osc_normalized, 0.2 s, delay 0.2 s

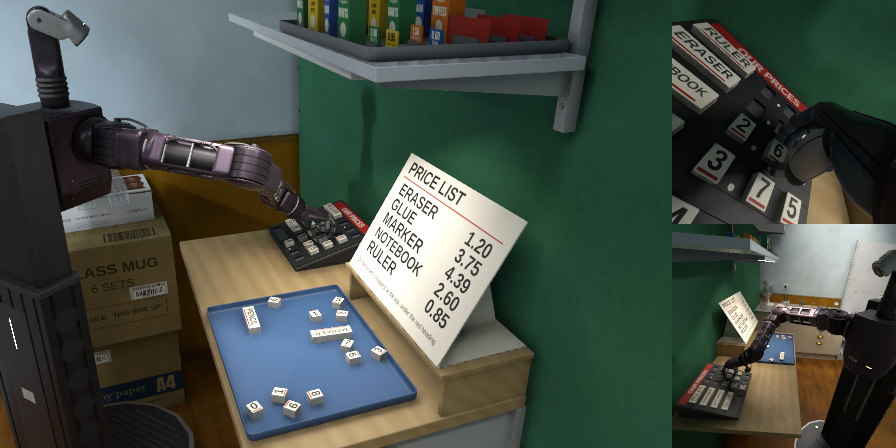R 486 -452 62, 18 -16 -97, 74 -63 24, 21, tips 12 22 104, 20 56 105, 5 56 106, -8 35 48, -18 35 44. Base. Camera -801 -1221 758, 80 45 -40, 49 -87 1

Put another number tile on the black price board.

[0.000, 0.000, 0.000, 0.000, 0.000, 0.000, 0.25, -0.001, -0.020, 0.001, -0.001, 0.025, 0.001, 0.001, 0.025, 0.002, 0.000, 0.000, 0.000, 0.000, 0.000, 0.000, 0.000, 0.000, 0.000]
